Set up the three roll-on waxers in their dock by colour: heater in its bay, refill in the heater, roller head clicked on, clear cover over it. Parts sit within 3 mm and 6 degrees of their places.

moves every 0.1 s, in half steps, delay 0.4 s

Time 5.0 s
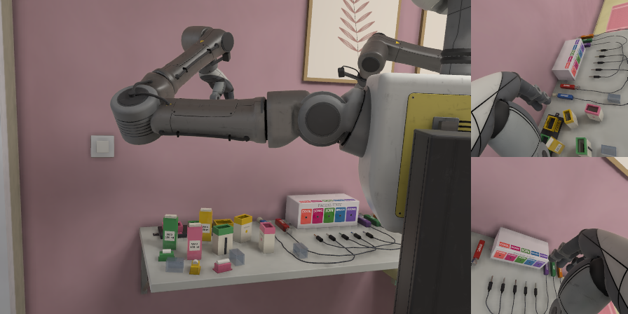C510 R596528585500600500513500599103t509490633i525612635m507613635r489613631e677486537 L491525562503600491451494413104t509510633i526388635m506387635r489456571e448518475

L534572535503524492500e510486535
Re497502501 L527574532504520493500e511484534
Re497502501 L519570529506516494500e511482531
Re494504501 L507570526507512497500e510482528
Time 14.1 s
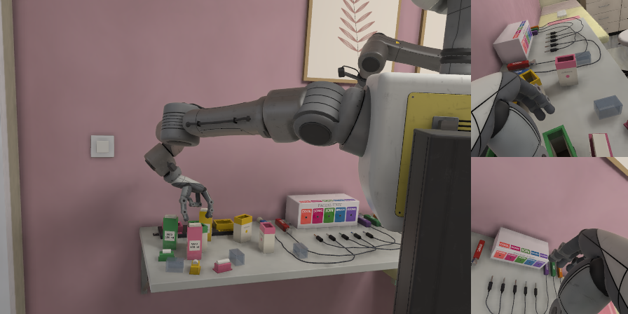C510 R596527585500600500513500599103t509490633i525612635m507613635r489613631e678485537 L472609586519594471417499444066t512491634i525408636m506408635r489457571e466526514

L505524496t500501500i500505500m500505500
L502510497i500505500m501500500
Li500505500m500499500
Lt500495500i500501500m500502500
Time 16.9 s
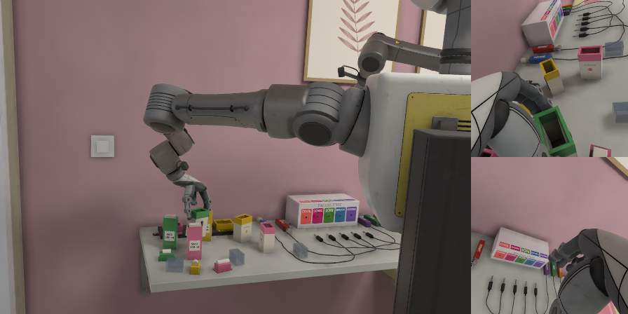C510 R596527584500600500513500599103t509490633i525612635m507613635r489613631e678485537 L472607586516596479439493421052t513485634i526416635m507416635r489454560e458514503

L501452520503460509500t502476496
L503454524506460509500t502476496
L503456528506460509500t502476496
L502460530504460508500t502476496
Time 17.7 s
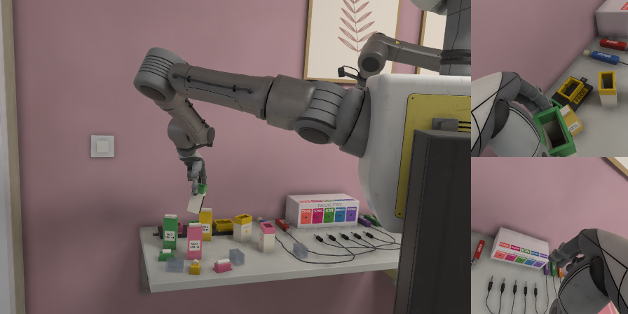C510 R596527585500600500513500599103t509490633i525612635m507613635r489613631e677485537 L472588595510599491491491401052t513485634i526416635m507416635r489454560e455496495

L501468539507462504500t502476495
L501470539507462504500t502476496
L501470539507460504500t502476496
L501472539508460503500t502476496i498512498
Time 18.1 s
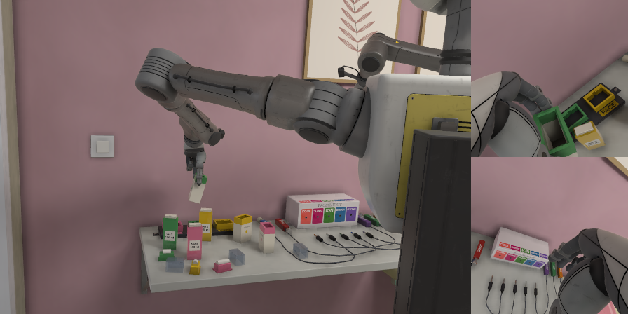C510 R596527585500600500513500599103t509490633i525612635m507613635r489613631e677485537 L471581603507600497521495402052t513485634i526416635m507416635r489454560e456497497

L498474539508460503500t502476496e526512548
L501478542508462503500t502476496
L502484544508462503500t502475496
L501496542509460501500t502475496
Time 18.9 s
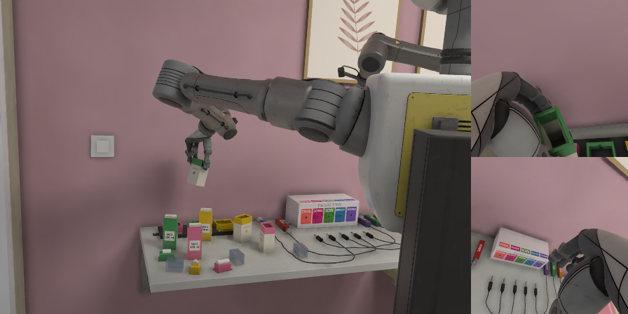C510 R596527585500600500513500599103t509490633i525612635m507613635r489613631e677485537 L469571622502600510570505429052t513485634i525416635m507416635r489454560e464502512

L502546504510462499500t501476496
L503546499511462498500t501476496e535538538
L502548497509460497500t501476496
L503546495509462497500t501475496
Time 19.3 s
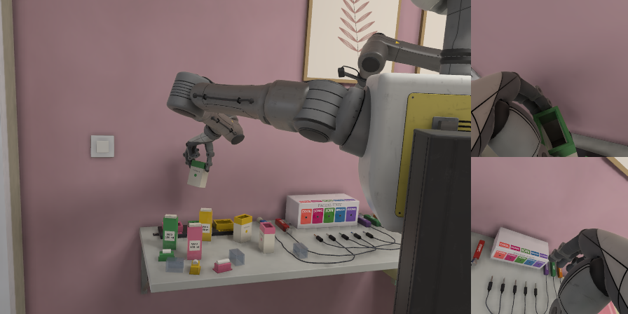C510 R596528585500600500513500599103t509490633i525612635m507613635r489613631e677485537 L469576630499599516587508452052t513485634i525416635m507416635r489454560e470509522

L505546496511462495500t501475495
L503548495511462495500t501475495
L503546495511462495500t501475495
L503546492511464495500t501476495
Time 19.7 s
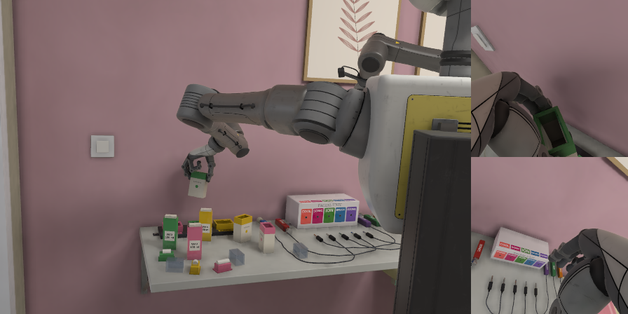C510 R596528585500600500513500599103t509490633i525612635m507613635r489613631e677486537 L468587631496597522597509479052t513485634i525416635m507416635r489454560e476516528

L504540493512466493500t501476496
L502532494509472494500t501476496
L502520497505482496500t501476496
L503510495504490498500t501475495
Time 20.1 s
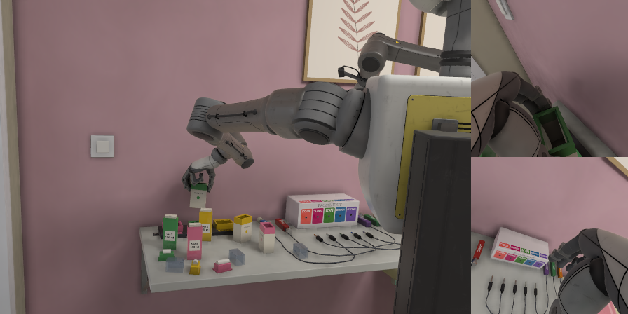C510 R596527585500600500513500599103t509490633i525612635m507613635r489613631e677486537 L469598631493596528600505507052t513485634i525416635m507416635r489454560e482525533

Lt501475495
Lt501475495
Lt501476496
L502496497t501476496
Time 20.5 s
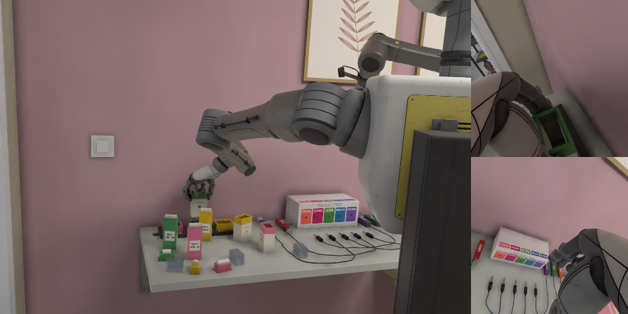C510 R596527585500600500513500599103t509490633i525612635m507613635r489613631e677485537 L469605631491594532596500527052t513485634i525416635m507416635r489454560e488532536

Lt501476496
Lt501476495i499512498
Lt501475495
Lt501475495
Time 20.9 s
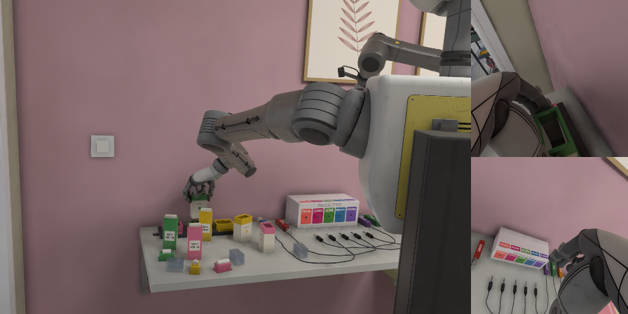C510 R596527585500600500513500599103t509490633i525612635m507613635r489613631e677486537 L469606631491594533596499528052t513485634i525416635m507416635r489454560e488532536

L501494496t501476496
Lt501476496
Lt500476496
Lt500476495
Lt500475495
L503498495t500475495
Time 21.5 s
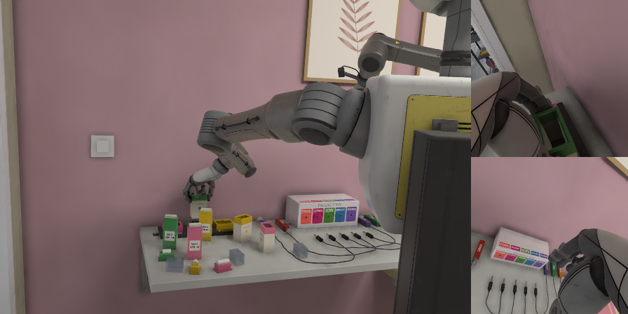C510 R596527585500600500513500599103t509490633i525612635m507613635r489613631e677486537 L469606631491594533596499528052t513485634i525416635m507416635r489454560e488532536

L506516492499498502500t500476495e524514511
L507534490499496502500t500476496e533524512
L506534492t500476496e530526513
L504524493t500476496
L501518496t500475495
L502522494t500475495
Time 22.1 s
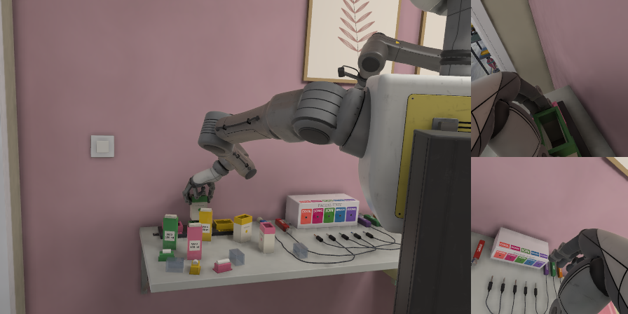C510 R596527585500600500513500599103t509490633i525612635m507613635r489613631e677485537 L469609631490594532596500529052t513485634i525416635m507416635r489454560e489533536

L503520495t500475495
L503514495t500475495
L502506497t500475496
Lt500475496
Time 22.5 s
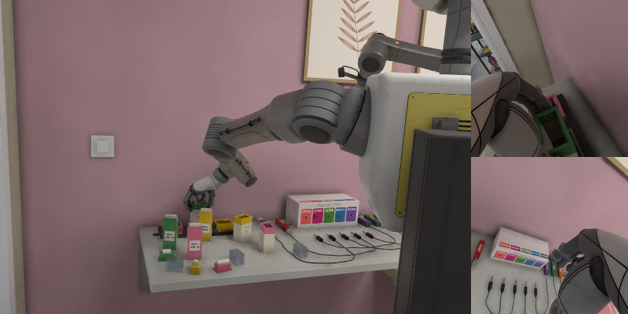C510 R596528585500600500513500599103t509490633i525612635m507613635r489613631e677485537 L469615630490594532595500530052t513485634i525416635m507416635r489454560e492537537

Lt500475496
L502502494500500500500t500475496
Lt500475496i499511499
Lt500475496
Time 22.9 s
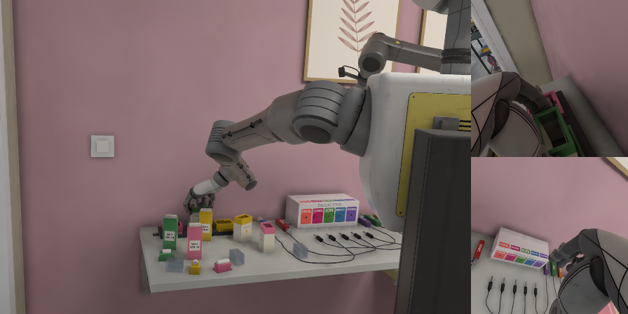C510 R596527584500600500513500599103t509490633i525612635m507613635r489613631e677485537 L469618631490594533595500530052t513485634i526417635m507416635r489454560e494539537

Lt500481497i499508499m500509498
Lt500494500i500503500m500503500
L502500494t500501500i499500500m499500500
L503498495i500499500m500499500
L502496497
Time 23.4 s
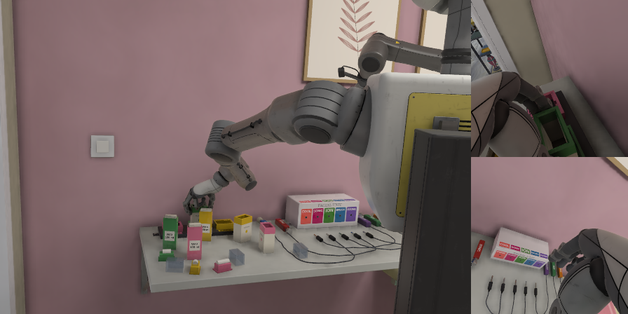C510 R596528585500600500513500599103t509490633i525612635m507613635r489613631e677485537 L469618630489594533595500530052t513485634i526417635m507416635r489454560e494539537

L502484497t500500499i500499500m500499500
L503472495t500502500i500497500m500497500
L503462495499502502500t499505500i500493500m500493500r500501503
L503458495499504502500t500499501i500499500m500499500r500502505
L508458496496512502500i500501500r500503507
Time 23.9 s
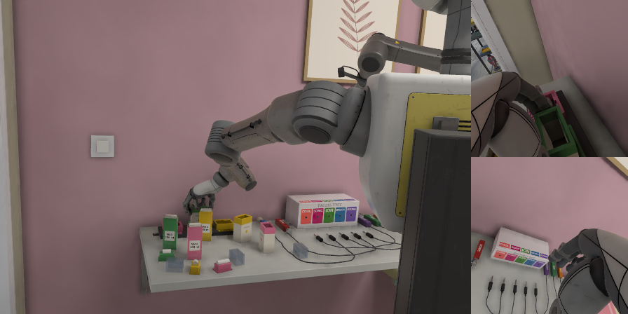C510 R596528585500600500513500599103t509490633i525612635m507613635r489613631e677485537 L469618630490594532595500530056t512488634i526415636m507415635r489454560e494539537

L514460493491520503500t501496500r500501506
L529462488487526506500r500500505e487470498
L542466484487532506500r500500503e483468496
L552478479485536504500r500500502
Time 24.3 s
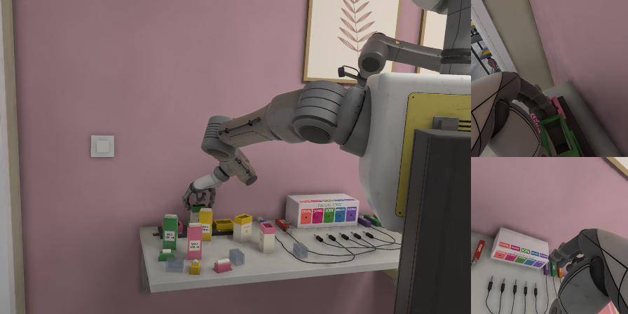C510 R596527585500600500513500599103t509490633i525612635m507613635r489613631e677485537 L469612630489594532596501529064t512491634i526410636m507410635r489455563e491535536

L556486477485536504500
L558494478485536504500r500500501
L557498480486536503500
L557500480487536501500
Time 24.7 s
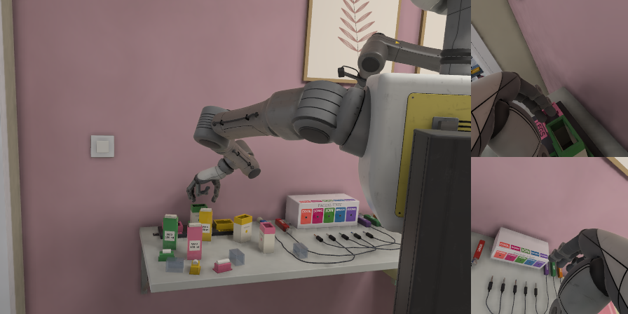C510 R596528585500600500513500599103t509490633i525612635m507613635r489613631e677485537 L475605628491596526599506511058t513486634i526412636m507412635r489456570e485529534

L558502478487536501500e499490502
L558504478487536501500
L556506477486536500500
L555508479487536498500
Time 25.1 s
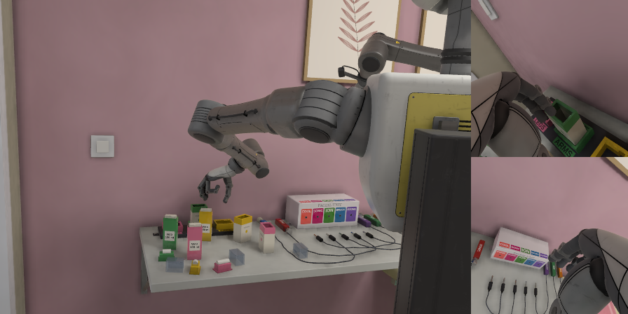C510 R596527585500600500513500599103t509490633i525612635m507613635r489613631e677485537 L486604624494598518598509484058t513486634i526412636m507412635r489457571e482525532

L554508480488536497500
L551512481489534498500
L543514483489530498500
L530514487492522497500e507500507
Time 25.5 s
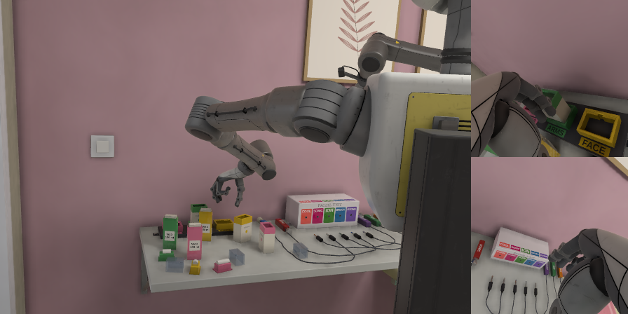C510 R596527585500600500513500599103t509490633i525612635m507613635r489613631e677485537 L498605620496599510590507458058t513486634i526412636m507412635r489457571e481523532

L517512492495514497500
L508506496
hold
hold
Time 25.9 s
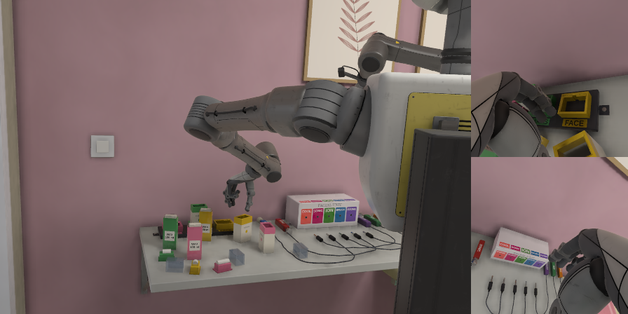C510 R596527585500600500513500599103t509490633i525612635m507613635r489613631e677485537 L508608617499600502578502437058t513486634i526412636m507412635r489457571e480523531

hold
hold
hold
L501498498
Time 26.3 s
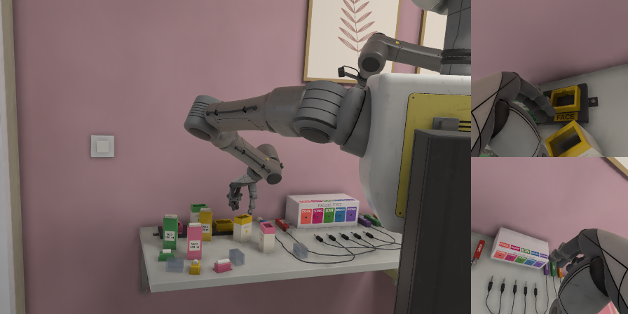C510 R596527585500600500513500599103t509490633i525612635m507613635r489613631e677485537 L511610616500600500574499432058t513486634i526412636m507412635r489457571e480523531

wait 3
L504512498
L504530498502502501500t500498500i500502500m500502500
L504540498t501495500i500505500m500505500
L501540498i500505500m500505500
L502532497t501496500i500505500m500505500
L501520496t501496500i500505500m500505500
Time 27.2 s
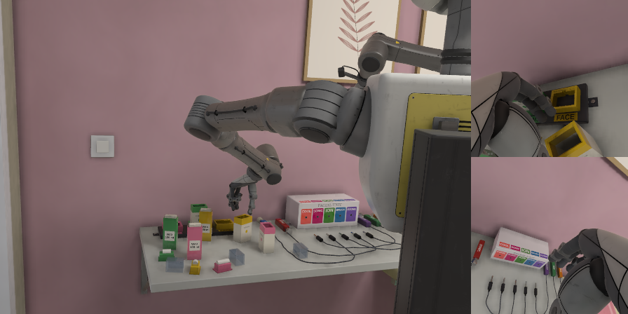C510 R596527585500600500513500599103t509490633i525612635m507613635r489613631e677485537 L510611616500600500574499432058t513486634i526412636m507412635r489457571e480524531

L501508496i500506500m500505500
Lt501497500i500506500m500505500
Lt501497500i500506500m500505500
Lt501496500i500506500m500505500
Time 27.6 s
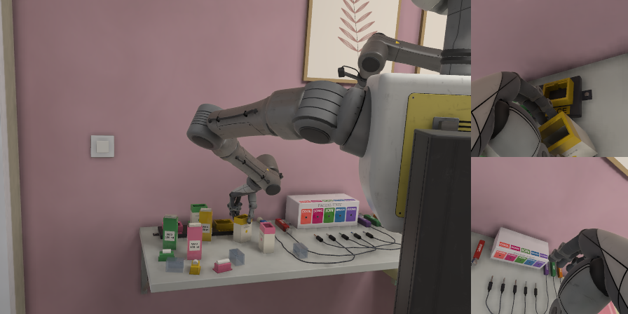C510 R596528585500600500513500599103t509490633i525612635m507613635r489613631e677485537 L511620616500600500573500432047t513482634i526418636m507418635r489457571e482529532

Lt500501500i500501500m500505500
Lt500496499i499503499m500502499
Lt501486498i499507498m499505498r500500498
Lt502477495i499510497m499508496r500500497
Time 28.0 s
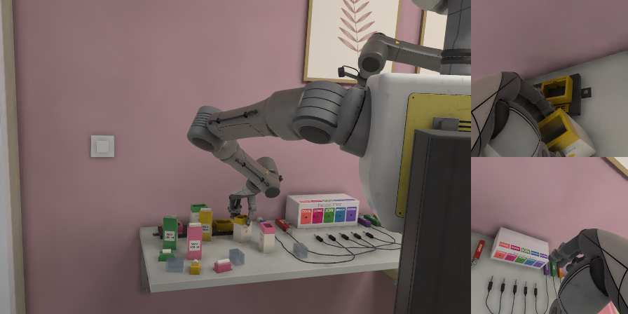C510 R596527585500600500513500599103t509490633i525612635m507613635r489613631e677485537 L511621616500600500573500432037t514478634i526425636m507425635r489457571e482530532

L501494498t502476494i499511497m499509496r500500497
L501484498t502476494i498513497m500511496r500500497
L501470498500504500500t502477494r500500497
L498454503500512500500t502477494r500500497
L491442511500522500500t502477494r500499497e484462494
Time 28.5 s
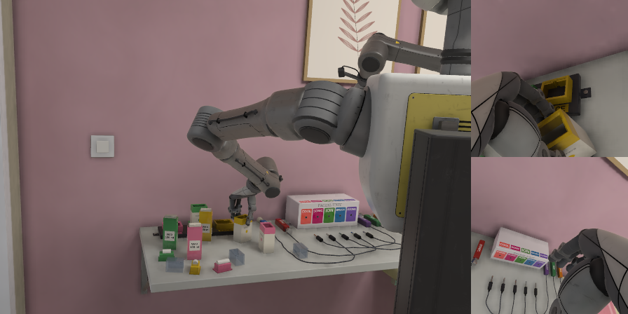C510 R596527585500600500513500599103t509490633i525612635m507613635r489613631e677485537 L511621616500600500573500432033t514477634i526427635m507427635r489457569e482530532

L478440529500530500500t502477494r500499497e488460497
L463444548500534500500t502477494r500499497e491468496
L453460560500536500500t502477494r500499497e501480506
L450476568501538498500t501477494r500499498
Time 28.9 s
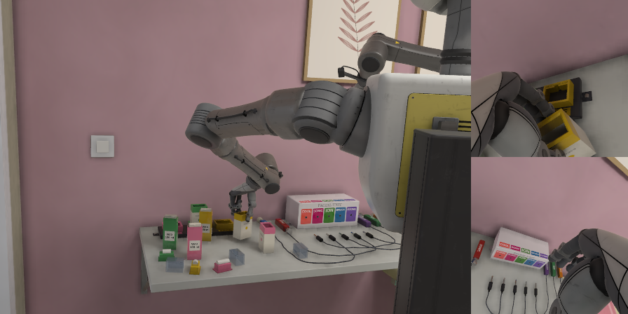C510 R596528585500600500513500599103t509490633i525612635m507613635r489613631e677485537 L510616617500600500571500429032t514476634i525428636m507427635r489456566e481527531

L452486564501536498500t501477494r500499499
L458492556503532499500t501477494r500499499
L468494541502524501500t501477494
L478496526502514501500t501477494
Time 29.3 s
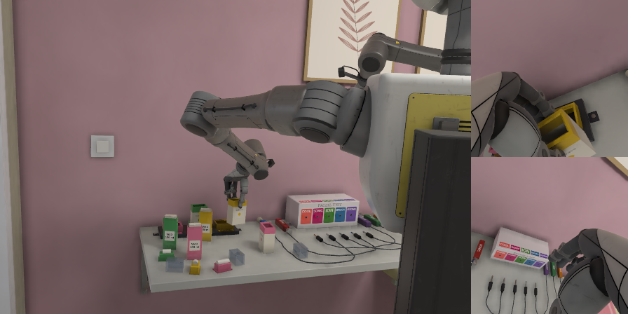C510 R596528584500600500513500599103t509490633i525612635m507613635r489613631e677485537 L503607625500600499552499415032t514476634i525428636m507427635r489455561e478520530

L492494512t501477494
L499496502503502499500t501477494
Lt501477494
Lt501477494
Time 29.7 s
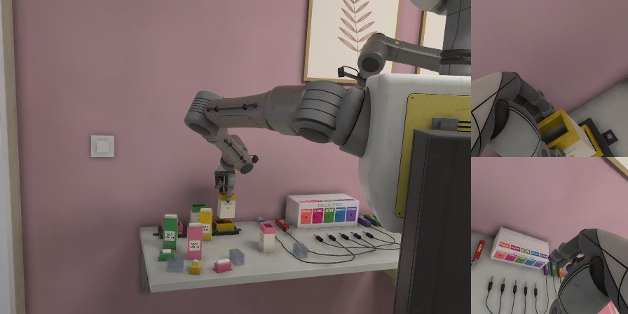C510 R596528585500600500513500599103t509490633i525612635m507613635r489613631e677485537 L494606638500600499531499405032t514476634i525428636m507427635r489454560e481520532

L503498495t501477494
L504514493t501477494m499510497
L504530493501498498500t501477494
L502530494t501477494
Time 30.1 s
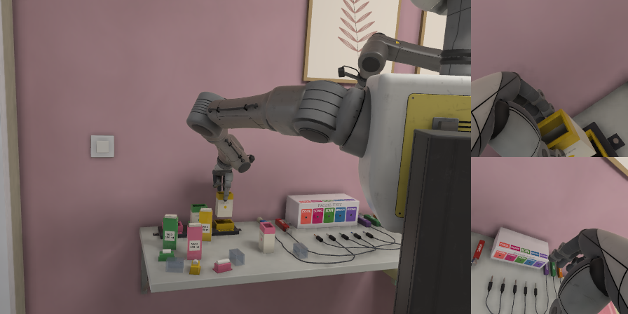C510 R596527585500600500513500599103t509490633i525612635m507613635r489613631e677485537 L492606640501600500529499404032t514476634i525428636m507427635r489454560e482521533

L501522496503500499500t501477494
L503522495t501477494
L503524495t501477494e519520510
L502518497t501477494
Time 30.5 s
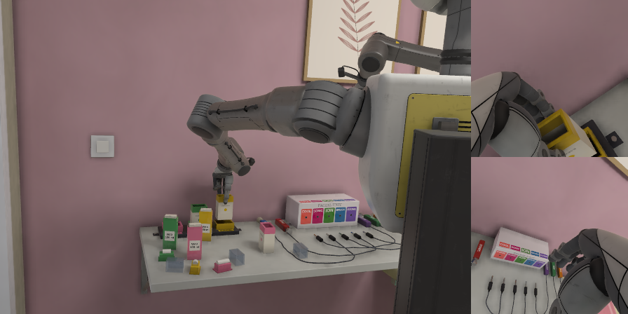C510 R596527585500600500513500599103t509490633i525612635m507613635r489613631e677485537 L493609639501600500529499404032t514476634i525428636m507427635r489454560e482523533

L502512497t500477494
L502506494t500477494
Lt500477494
L501500496t500477494
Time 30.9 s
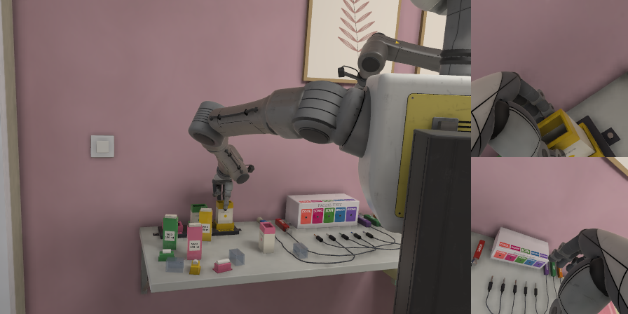C510 R596527585500600500513500599103t509490633i525612635m507613635r489613631e677485537 L493615639502600501529500404032t514476634i525428636m507427635r489454560e484527533

Lt500477494
Lt500482496i499509497m500508497
L502498497t500494499i500503499m500503499
L502496497t500501500i500499500m500499500
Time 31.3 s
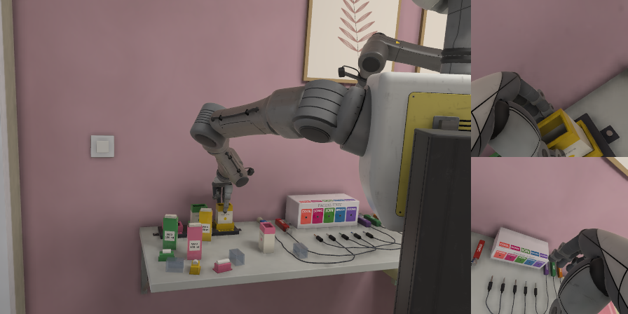C510 R596527585500600500513500599103t509490633i525612635m507613635r489613631e677485537 L493617639501600501529501404032t514476634i525428636m507428635r489454560e484528534

hold
L501494496i500499500m500499500
L502484494t500501500
L502470494t500503500i500497500m500497500
L503464495500504500500t499506500i500492500m500491500r500501503
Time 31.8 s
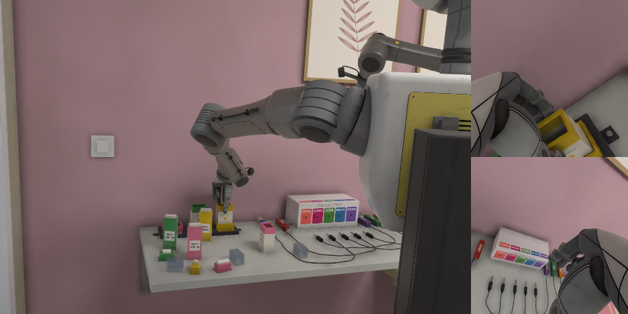C510 R596528585500600500513500599103t509490633i525612635m507613635r489613631e677485537 L493617639501600501529500404036t514478634i526426636m507426636r489454560e485528534

L506464494500510500500t500501500i500496500m500496500r500501505
L508462491500518500500t500502500i500496500m500496500r500503507
L515460484500528500500t499504500i500495500m500495500r500502507
L522464471500536500500t499506500i500493500m500493500r500501505
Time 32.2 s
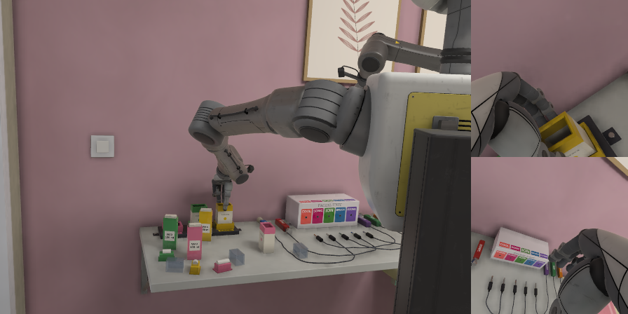C510 R596527585500600500513500599103t509490633i525612635m507613635r489613631e677485537 L493614639501600501529501404040t514480634i526424636m507424636r489454560e483526533

L530472462500538500500t499504500r500500503
L536480457500540500500t500501500r500500502e485468490
L539488456500540500500t500499500
L537494455500540500500
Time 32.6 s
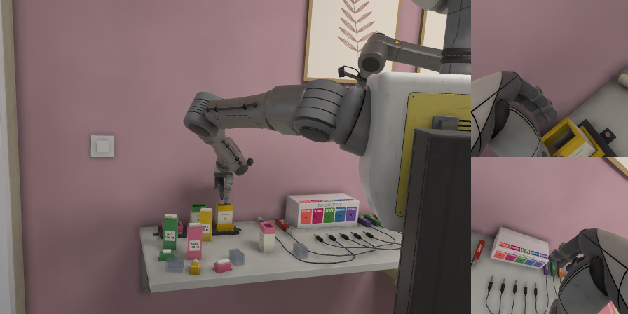C510 R596528585500600500513500599103t509490633i525612635m507613635r489613631e677485537 L495606637501600501513501401052t513485634i526416636m507416636r489457569e480521531

L538498453498540499500
L538500453498540499500
L540500454500540500500
L540502454499540502500
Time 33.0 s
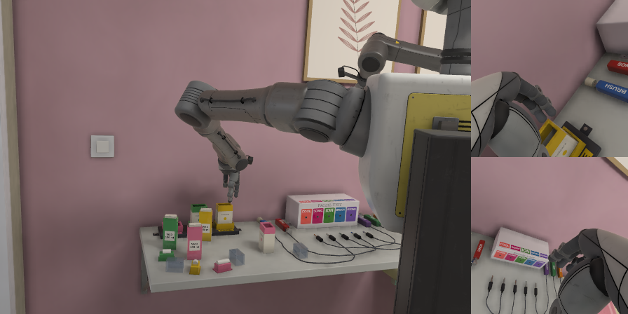C510 R596527584500600500513500599103t509490633i525612635m507613635r489613631e677485537 L502603629501600501485501401058t512487634i526413636m507412636r489457571e475514527

L541502453499540502500
L541504453498540499500
L541502453498542499500
L540502454497542501500
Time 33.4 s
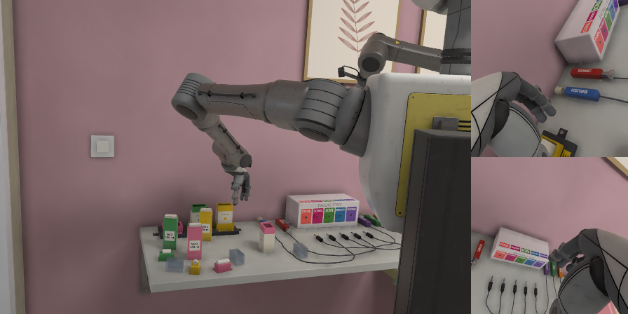C510 R596527585500600500513500599103t509490633i525612635m507613635r489613631e677485537 L509604621501600501457501410057t513486634i526413636m507412636r489457571e473509525

L540502454499540502500
L540504454500540500500
L538506453498540499500
L540506454498540499500e506526506
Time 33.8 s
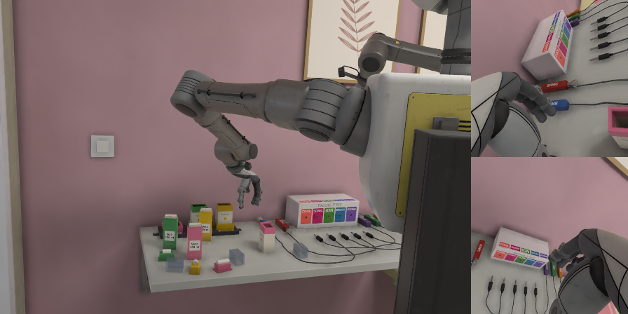C510 R596527585500600500513500599103t509490633i525612635m507613635r489613631e677485537 L517605612500600501432501426057t513486634i526413636m507412636r489457571e472507524

L538508458497540501500e511520512
L535510461499538502500
L530512465500534500500
L522514474498524499500
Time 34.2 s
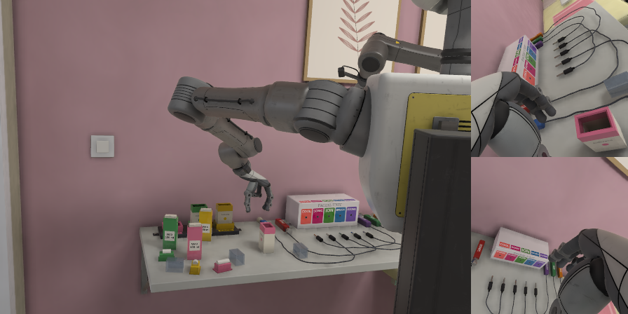C510 R596527585500600500513500599103t509490633i525612635m507613635r489613631e677485537 L524606604500600501414500449057t513486634i526413636m507412636r489457571e470511522

L513512484498516499500
L504506493
hold
L502498497499502502500
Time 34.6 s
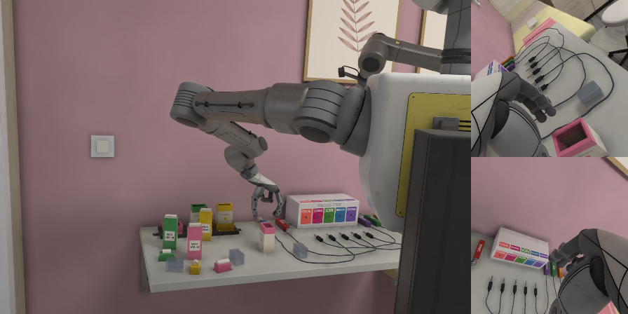C510 R596528585500600500513500599103t509490633i525612635m507613635r489613631e677485537 L531609596500600501404500472057t513486634i526413636m507412636r489457571e471514523

hold
L502498497500500500500
L502500497
L502514497
